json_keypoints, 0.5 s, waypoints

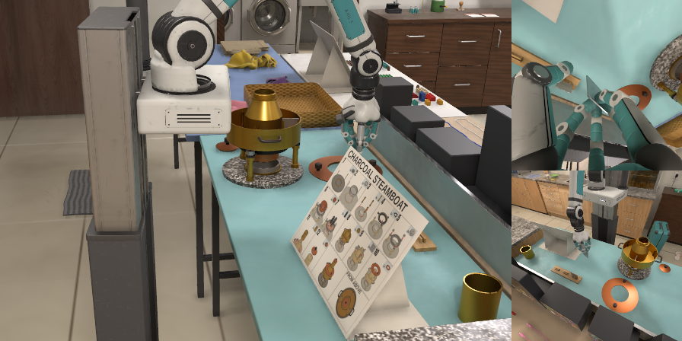R 528 226 214, 3 18 -98, 17 97 18, 47, tips 0 -67 146, 8 -2 146, 8 11 148, -8 10 149, -7 -2 145. Base. Camera 136 -1436 847, 6 92 -39, 100 -6 2
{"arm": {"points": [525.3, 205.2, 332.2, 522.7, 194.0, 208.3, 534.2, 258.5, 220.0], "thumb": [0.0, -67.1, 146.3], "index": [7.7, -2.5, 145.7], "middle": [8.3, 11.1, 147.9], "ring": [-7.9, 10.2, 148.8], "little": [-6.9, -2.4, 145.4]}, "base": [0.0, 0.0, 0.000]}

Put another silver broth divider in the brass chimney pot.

{"arm": {"points": [361.2, 326.7, 385.6, 359.7, 326.1, 262.9, 378.0, 373.3, 273.3], "thumb": [0.0, -67.2, 146.3], "index": [-0.7, 0.5, 140.4], "middle": [6.2, 9.4, 146.3], "ring": [-4.0, 5.0, 145.7], "little": [1.9, 1.4, 139.9]}, "base": [0.0, 0.2, 0.000]}
